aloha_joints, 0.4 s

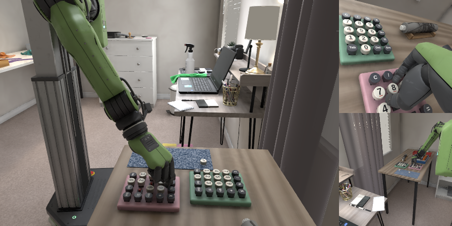R joints -62 97 83 -15 141, 355 -624 37, 9 8 -99, 67 -74 0, 13, tips 15 27 124, 16 65 125, 6 45 64, -10 42 57. Torso joints 695. Base. Camera 335 -1141 434, 7 93 -37, 100 -7 1
[-1.083, 1.690, 1.442, -0.268, 2.468, 0.14, 0.015, 0.027, 0.124, 0.016, 0.065, 0.125, 0.006, 0.045, 0.064, -0.010, 0.042, 0.057, 0.695, 0.000, 0.000, 0.000]

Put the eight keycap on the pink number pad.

[-1.003, 1.611, 1.328, 0.000, 2.428, 0.16, 0.015, 0.025, 0.124, 0.015, 0.066, 0.125, 0.006, 0.044, 0.065, -0.010, 0.042, 0.058, 0.695, 0.000, 0.000, 0.000]
